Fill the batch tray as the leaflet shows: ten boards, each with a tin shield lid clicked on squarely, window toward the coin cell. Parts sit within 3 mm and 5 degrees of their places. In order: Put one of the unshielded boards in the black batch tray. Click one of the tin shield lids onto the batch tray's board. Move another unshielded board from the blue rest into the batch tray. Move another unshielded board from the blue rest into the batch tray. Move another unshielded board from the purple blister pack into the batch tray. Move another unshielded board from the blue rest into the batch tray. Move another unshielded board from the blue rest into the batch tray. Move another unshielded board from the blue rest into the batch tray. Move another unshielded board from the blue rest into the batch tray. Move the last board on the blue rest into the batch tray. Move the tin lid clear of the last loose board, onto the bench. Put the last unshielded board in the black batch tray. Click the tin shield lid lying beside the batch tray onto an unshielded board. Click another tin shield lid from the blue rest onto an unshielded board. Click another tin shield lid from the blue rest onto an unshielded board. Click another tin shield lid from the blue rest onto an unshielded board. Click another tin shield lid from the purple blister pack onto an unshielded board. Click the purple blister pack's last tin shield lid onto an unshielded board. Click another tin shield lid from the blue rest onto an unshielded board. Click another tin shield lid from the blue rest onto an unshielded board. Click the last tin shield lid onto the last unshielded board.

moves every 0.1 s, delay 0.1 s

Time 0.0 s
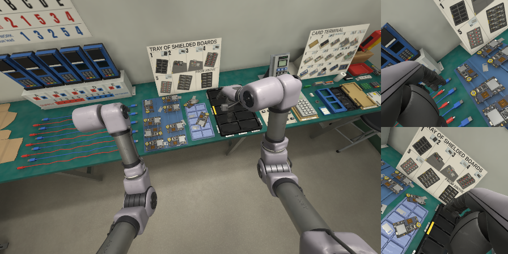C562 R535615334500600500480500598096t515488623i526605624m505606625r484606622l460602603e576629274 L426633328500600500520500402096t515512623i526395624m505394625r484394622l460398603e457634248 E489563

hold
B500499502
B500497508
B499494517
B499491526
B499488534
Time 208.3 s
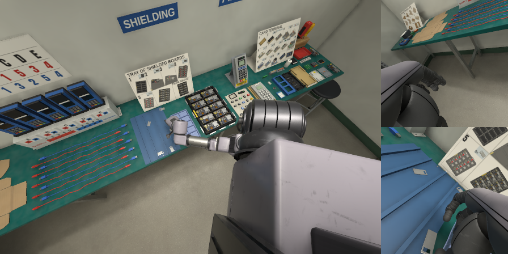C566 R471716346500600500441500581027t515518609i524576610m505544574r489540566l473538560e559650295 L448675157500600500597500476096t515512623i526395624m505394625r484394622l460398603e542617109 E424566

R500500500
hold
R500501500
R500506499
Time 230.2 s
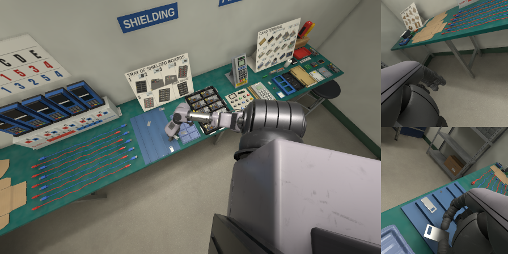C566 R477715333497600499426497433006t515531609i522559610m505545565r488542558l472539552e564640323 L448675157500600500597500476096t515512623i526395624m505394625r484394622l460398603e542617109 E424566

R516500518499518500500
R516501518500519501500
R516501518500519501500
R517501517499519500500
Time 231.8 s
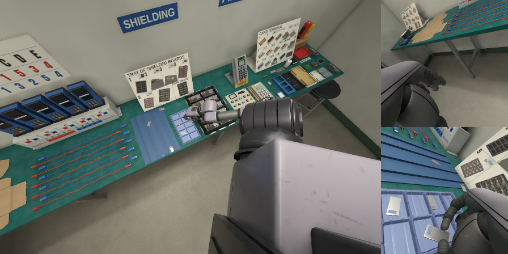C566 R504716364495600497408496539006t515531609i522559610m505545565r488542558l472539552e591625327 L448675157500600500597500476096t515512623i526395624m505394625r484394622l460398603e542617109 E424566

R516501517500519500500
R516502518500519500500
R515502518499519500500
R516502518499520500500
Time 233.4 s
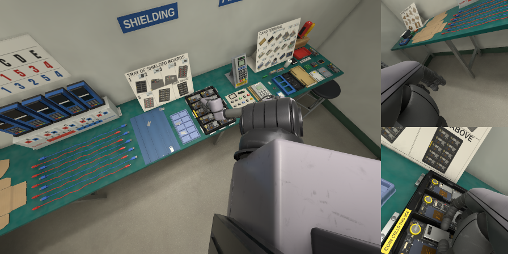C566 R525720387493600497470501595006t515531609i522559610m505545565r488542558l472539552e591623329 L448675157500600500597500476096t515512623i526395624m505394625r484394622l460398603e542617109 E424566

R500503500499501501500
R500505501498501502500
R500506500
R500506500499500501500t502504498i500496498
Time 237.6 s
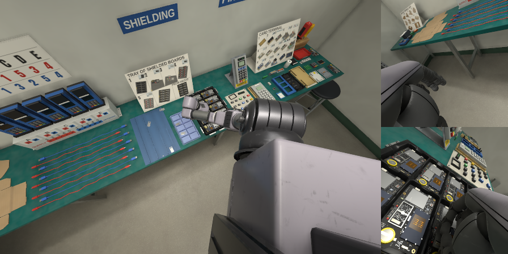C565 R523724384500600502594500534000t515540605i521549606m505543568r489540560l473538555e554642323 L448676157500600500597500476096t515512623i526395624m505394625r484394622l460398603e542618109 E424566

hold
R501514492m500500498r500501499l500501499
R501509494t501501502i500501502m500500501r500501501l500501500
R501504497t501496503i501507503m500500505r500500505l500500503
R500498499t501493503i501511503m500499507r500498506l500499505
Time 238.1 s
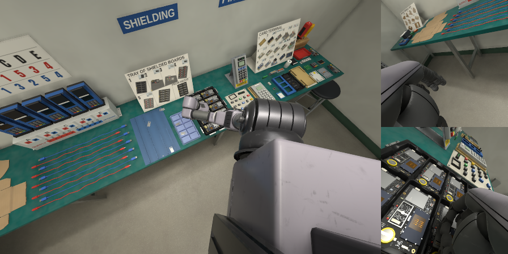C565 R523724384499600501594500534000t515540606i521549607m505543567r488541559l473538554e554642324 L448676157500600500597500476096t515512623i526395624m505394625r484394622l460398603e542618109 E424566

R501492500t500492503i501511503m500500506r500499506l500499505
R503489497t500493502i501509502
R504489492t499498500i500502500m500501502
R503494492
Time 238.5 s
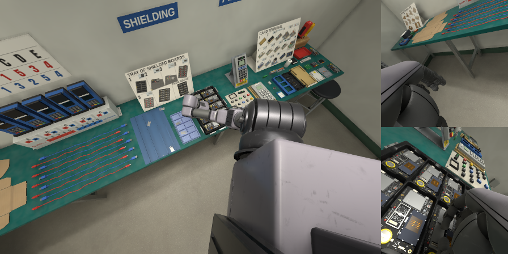C566 R524720383499600500594500534005t516532609i522562610m505543574r489540566l473537559e559640325 L448675157500600500597500476096t515512623i526395624m505394625r484394622l460398603e542617109 E424566

Rt500501500
Ri500499500
hold
R500499500
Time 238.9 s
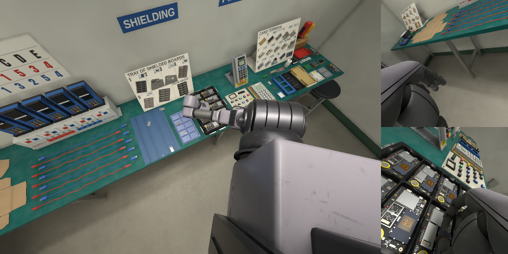C566 R524719382500600500594500534004t515533609i522560610m505544574r489540566l473537559e559640325 L448675157500600500597500476096t515512623i526395624m505394625r484394622l460398603e542617109 E424566

R500492500
R500484500
R500480501
R500481500499500499500
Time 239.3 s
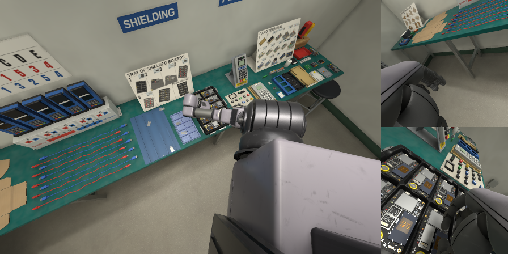C566 R524714382499600500594500534004t515533609i522560610m505544574r489540566l473537559e563638327 L448675157500600500597500476096t515512623i526395624m505394625r484394622l460398603e542617109 E424566

R500488500
hold
hold
hold
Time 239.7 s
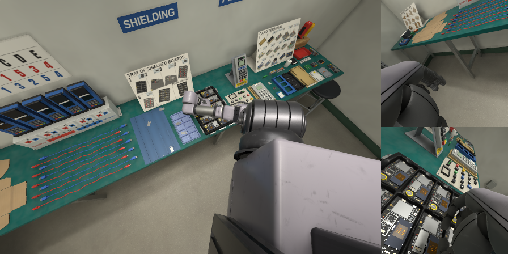C566 R524710382500600500594500534004t515533609i522560610m505544574r489540566l473537559e564637329 L448675157500600500597500476096t515512623i526395624m505394625r484394622l460398603e542617109 E424566

hold
Rt499497504i500505506
Rt499485513i501518515
Rt500468515i503534515
Rt501463510i503534508
Rt501472502i502525500
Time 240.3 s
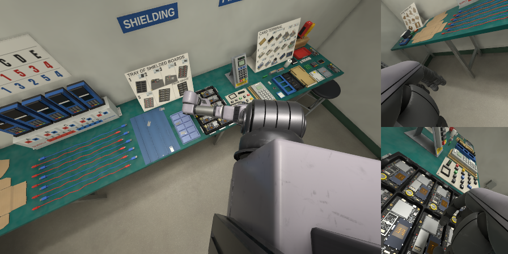C566 R524710382500600499594500534041t515510624i524588626m505544574r489540566l473537559e564637329 L448675157500600500597500476096t515512623i526395624m505394625r484394622l460398603e542617109 E424566

Rt500486498
Rt500494498
hold
hold
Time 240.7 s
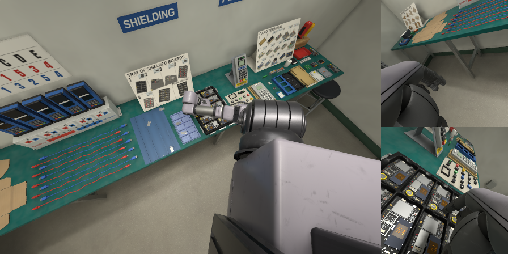C566 R524710382500600499594500534070t515489623i526603625m505544574r489540566l473537559e564637329 L448675157500600500597500476096t515512623i526395624m505394625r484394622l460398603e542617109 E424566

hold
R498498498500494500500t500508502i500497501
R496496496500487500500t500512502i499494501
R494497493500479500500t500514501i499491500
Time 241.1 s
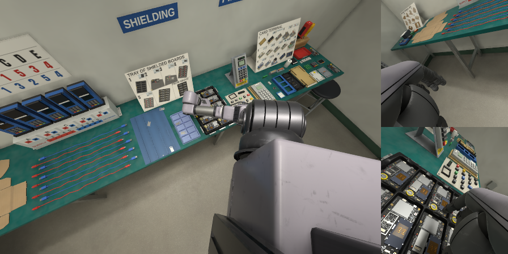C566 R524710381501600500592500539066t515492624i525601626m505544574r489540566l473537559e566637328 L448675157500600500597500476096t515512623i526395624m505394625r484394622l460398603e542617109 E424566

R492497491500472501500t500512500i499491499
R491498489500469501500t500510500i499491499
R491498489500467501500t500510500i499491500
R490499489500467501500t500511500i499490500
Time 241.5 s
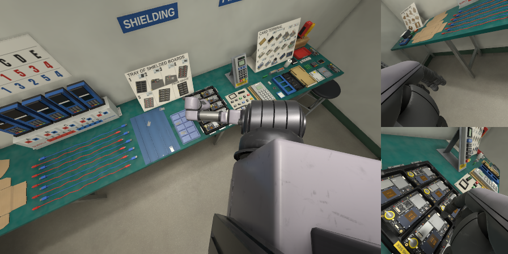C566 R520708377500600499568500573044t515507625i524589625m505544574r489540566l473537559e575637322 L448675157500600500597500476096t515512623i526395624m505394625r484394622l460398603e542617109 E424566

R490499489500468500500t500511500i499490500
R490499489500467500500t500509500i499489500
R490499489500467501500t500507500i499489500
R491500489500467501500t500507500i499489500
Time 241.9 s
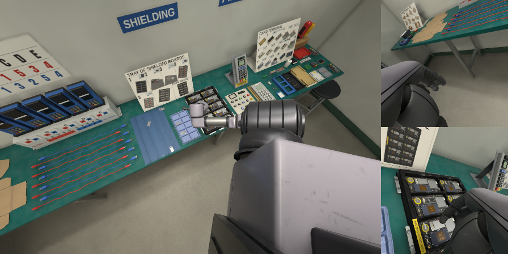C566 R516708372501600499525500597025t515520625i523575626m505544574r489540566l473537559e584635319 L448675157500600500597500476096t515512623i526395624m505394625r484394622l460398603e542617109 E424566

R490500490500467501500t500508500i499490500
R490500489499466501500t500510500i500492500
R490499490499467501500t500504500
R490499490499467501500t500504500i500496500
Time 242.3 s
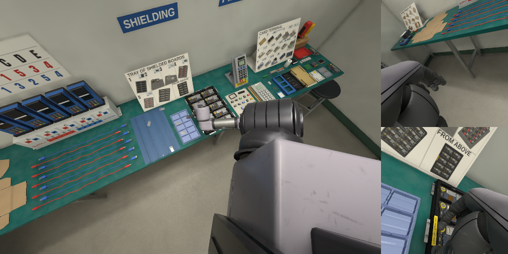C566 R512708368501600499476501597009t515529625i522563626m505544574r489540566l473537559e591629320 L448675157500600500597500476096t515512623i526395624m505394625r484394622l460398603e542617109 E424566

R490500489500467501500t500504499i500495499
R491500489500467501500t501514496i499486495m500500497r500500498l500501498
R491501489499467501500t500501500i500499500m500499500r500500499l500501500
R490500491499466501500t500506498i499495498m500500499r500500499l500500499
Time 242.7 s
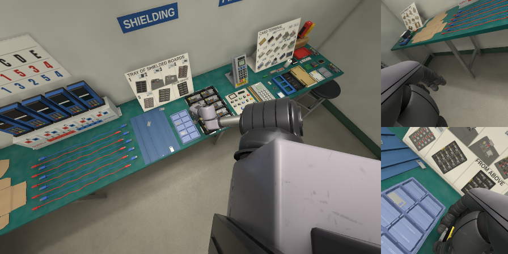C566 R507708363501600500432500574000t516538623i521553623m505544573r489540565l473538558e595623324 L448675157500600500597500476096t515512623i526395624m505394625r484394622l460398603e542617109 E424566

R490500491499467501500t499494502i500507503m500500501r500500501l500499501
R490500490499467501500
R490501490499467500500m500500501l500500501
R489501490499466500500i500502500
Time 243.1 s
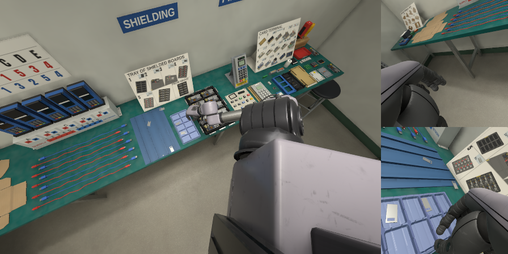C566 R503708358500600500406500533002t515534624i521559626m505543574r489540566l473537559e593619331 L448675157500600500597500476096t515512623i526395624m505394625r484394622l460398603e542617109 E424566

R489500490499467500500
R490500490499467500500
R490500490499468499500
R489500489499466499500
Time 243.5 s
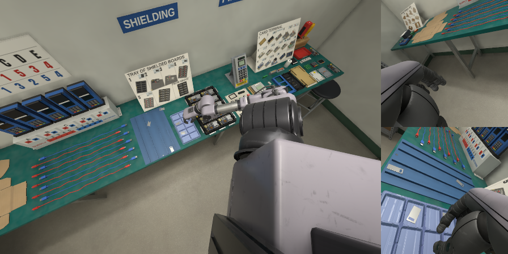C566 R499709354500600500401500484004t515533625i522560625m505543574r489540566l473538560e587616339 L448675157500600500597500476096t515512623i526395624m505394625r484394622l460398603e542618109 E424566

R489500489499466500500
R489500488498466500500
R490500489498467499500
R489500489499466499500
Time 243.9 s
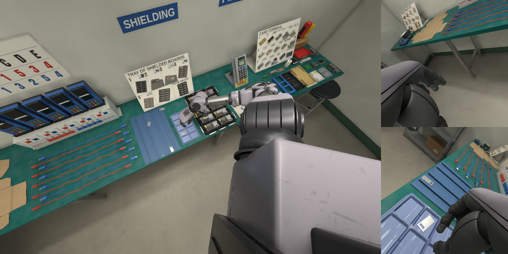C566 R495709349500600501421501439004t515533625i522560625m505543574r489540566l473538560e577622341 L448675157500600500597500476096t515512623i526395624m505394625r484394622l460398603e542618109 E424566

R490501489499467499500
R490502488499466499500
R489502488499467499500
R489502489499468499500
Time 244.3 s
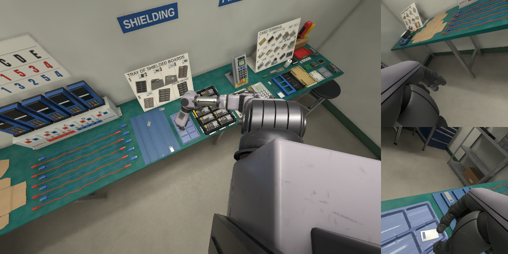C566 R490710344500600501460501408004t515533625i522560625m505543574r489540566l473538560e563632335 L448675157500600500597500477096t515512623i526395624m505394625r484394622l460398603e542618109 E424566

R491503490499470499500
R492504492500475499500
R495505494500483499500
R498503497500491499500
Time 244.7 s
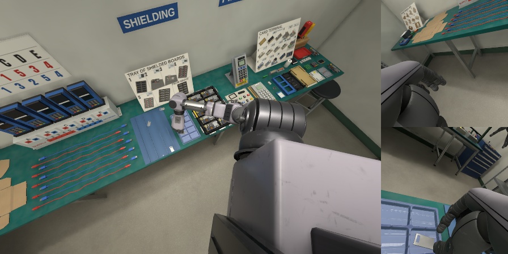C566 R487711340499600500499500400004t515533625i522560625m505543574r489540566l473538560e550639328 L448675157500600500597500477096t515512623i526395624m505394625r484394622l460398603e542618109 E424566

hold
hold
hold
R502506500
